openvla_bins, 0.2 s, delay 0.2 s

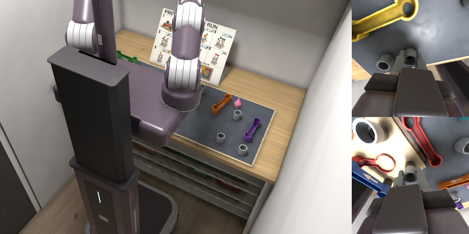R 29 -102 1536, -6 70 71, 82 -38 44, 33. L -328 -130 1594, -6 69 72, 59 61 -54, 32. Base. Camera 1111, 6 -70 -72

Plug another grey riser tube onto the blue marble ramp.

128 127 128 128 128 128 144 129 118 118 128 128 128 60 128 128 128
